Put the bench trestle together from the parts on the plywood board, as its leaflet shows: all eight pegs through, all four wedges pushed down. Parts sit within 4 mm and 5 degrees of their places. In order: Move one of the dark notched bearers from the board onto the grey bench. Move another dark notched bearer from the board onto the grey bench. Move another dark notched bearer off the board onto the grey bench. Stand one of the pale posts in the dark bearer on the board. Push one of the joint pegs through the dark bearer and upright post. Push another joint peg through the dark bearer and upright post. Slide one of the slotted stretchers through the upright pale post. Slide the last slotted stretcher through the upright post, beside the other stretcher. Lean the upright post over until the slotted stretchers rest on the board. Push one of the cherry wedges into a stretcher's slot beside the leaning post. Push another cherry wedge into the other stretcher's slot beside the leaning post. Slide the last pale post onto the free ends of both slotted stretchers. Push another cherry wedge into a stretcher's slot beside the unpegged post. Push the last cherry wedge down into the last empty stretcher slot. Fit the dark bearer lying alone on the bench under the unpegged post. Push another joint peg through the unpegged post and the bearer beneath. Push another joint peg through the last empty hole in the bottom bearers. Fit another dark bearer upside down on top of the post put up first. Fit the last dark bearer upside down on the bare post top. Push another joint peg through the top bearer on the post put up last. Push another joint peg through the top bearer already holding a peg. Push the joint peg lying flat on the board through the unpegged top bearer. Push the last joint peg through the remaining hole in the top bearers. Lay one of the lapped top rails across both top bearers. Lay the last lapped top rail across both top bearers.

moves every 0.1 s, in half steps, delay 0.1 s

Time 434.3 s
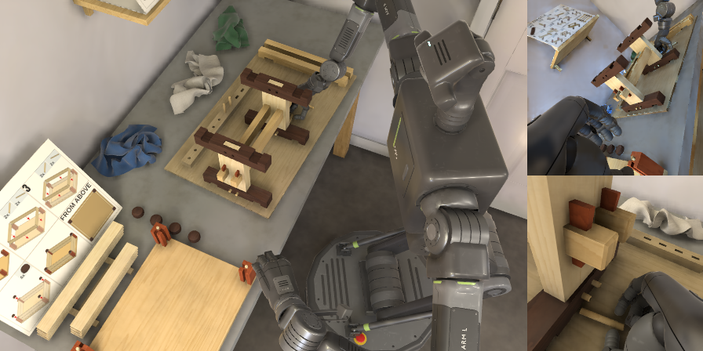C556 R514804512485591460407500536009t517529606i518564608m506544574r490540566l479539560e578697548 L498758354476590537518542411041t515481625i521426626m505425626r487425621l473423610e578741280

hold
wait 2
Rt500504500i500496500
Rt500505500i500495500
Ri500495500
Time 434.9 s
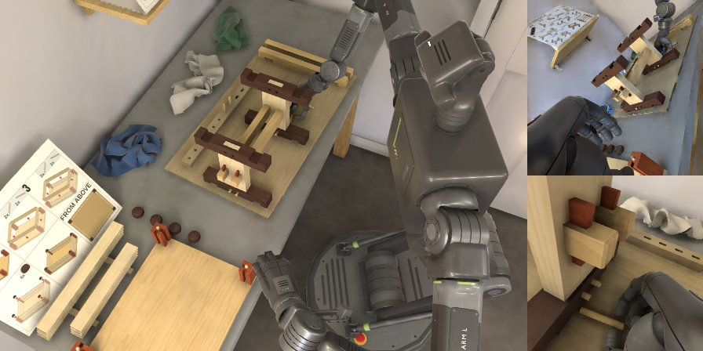C556 R514804512485591460407500536007t517531606i518562608m506544574r490540566l479539560e578697548 L498758354476590537518542411041t515481625i521426626m505425626r487425621l473423610e578741280

Ri501495500
R498502500i501495500
Rt500502500i501495500
R500500500t500502500i500495500
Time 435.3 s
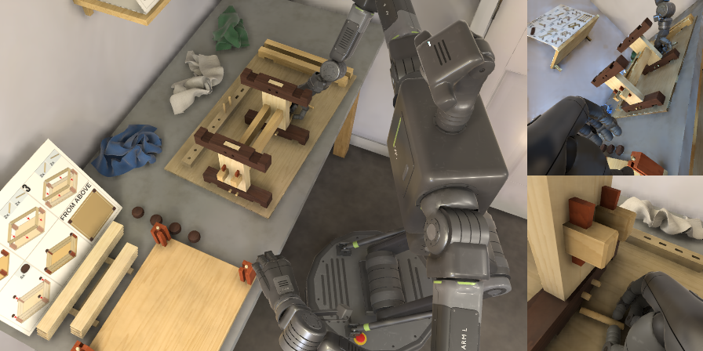C556 R513804512485591460407500536000t518535606i519556608m506544574r490540566l479539560e578697548 L498758354476590537518542411041t515481625i521426626m505425626r487425621l473423610e578741280

Rt500503501i500496500
Rt500500499i500499499
R500502500t500502498i501497497m500500497r500500497l500500498
Rl500500497
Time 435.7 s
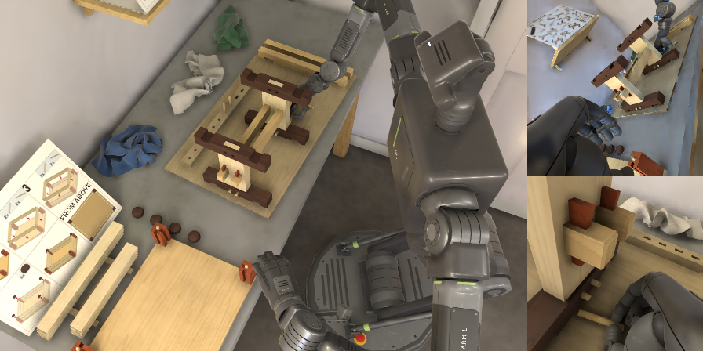C556 R514804512485591461407500536000t518535606i519554608m506544574r490540566l479539560e578697548 L498758354476590537518542411041t515481625i521426626m505425626r487425621l473423610e578741280

Ri500498499m500500497r500500497
Rt500502500m500500497r500500497l500500497
Rm500500497l500501498
Rr500501498
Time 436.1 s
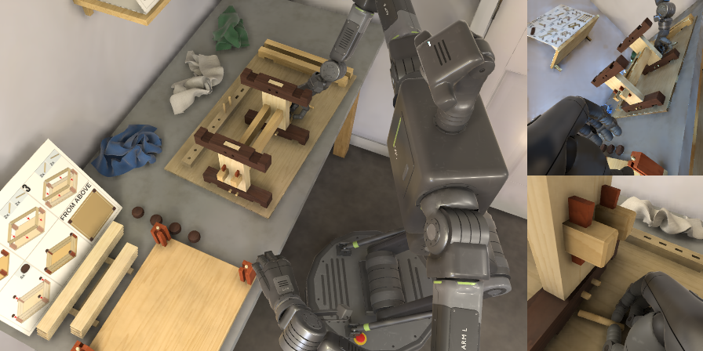C556 R514804512485591460407500536000t518536606i519554607m507544569r490540562l479539556e578697548 L498758354476590537518542411041t515481625i521426626m505425626r487425621l473423610e578741280

hold
Ri500497499
Rt500503499m500500499r500501499l500501499
Ri501496499
Rt500504498i501496498m500501498r500501498l500501498
R498498500m500501498
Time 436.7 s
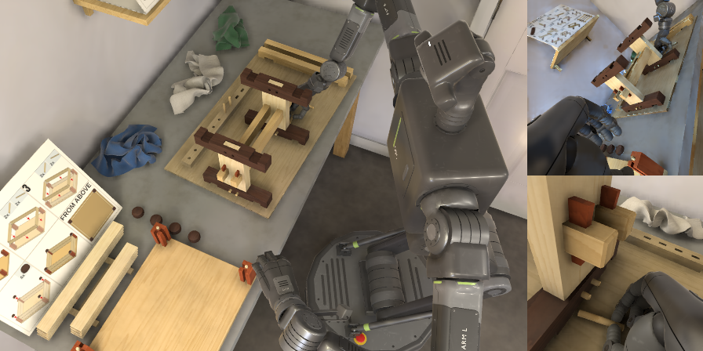C556 R514804512485591461407500536000t518536606i519553608m507544567r490542560l478541554e578697548 L498758354476590537518542411041t515481625i521426626m505425626r487425621l473423610e578741280

Rr499501498
R498492498i500497498m500500499
R500488498t500502499i500498499
R500482500m500499501r500499501l501499501
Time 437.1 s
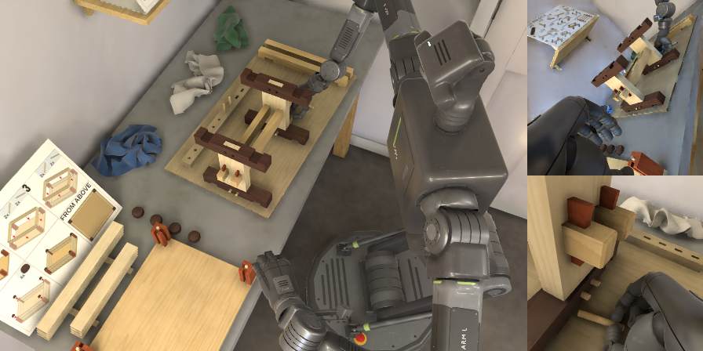C556 R514804512485591460407500536000t518536606i519553608m507545565r490543558l478541553e578696548 L498758354476590537518542411041t515481625i521426626m505425626r487425621l473423610e578741280

R500480500m500499502r500499502
R498478498
R498480498l500500501
R498482498
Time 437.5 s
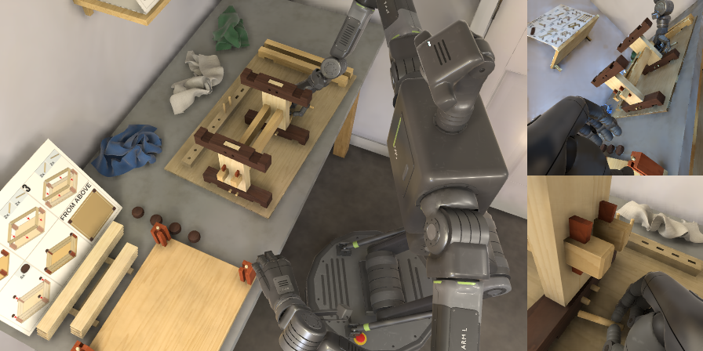C556 R514800512485591461407500536000t518536606i519553608m507543567r490541559l479540554e577691547 L498758354476590537518542411041t515481625i521426626m505425626r487425621l473423610e578741280

R498482500
R500486500
R500490500
hold
